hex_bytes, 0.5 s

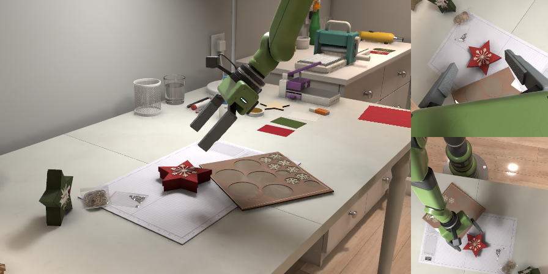R -7 361 955, -65 75 -11, -17 0 99, 104. Camera 475, 0 36 93, 100 0 0

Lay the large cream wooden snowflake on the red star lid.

7E7802724800800800000
